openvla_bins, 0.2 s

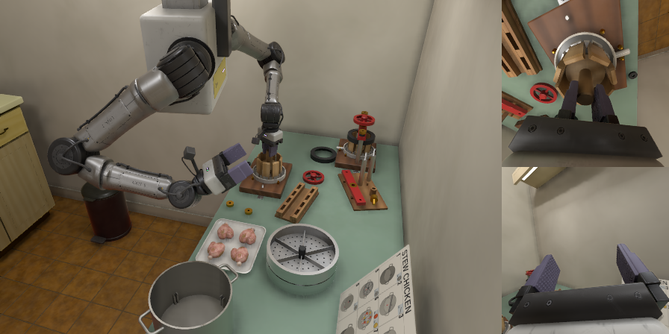R -22 -19 953, 85 -52 -11, 17 46 -87, 94. L 78 -65 1562, 0 84 55, -68 -40 62, 25. Base. Camera 1757, 0 -84 -54

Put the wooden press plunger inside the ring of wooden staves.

128 128 128 128 128 128 255 128 134 132 128 128 128 0 128 128 128
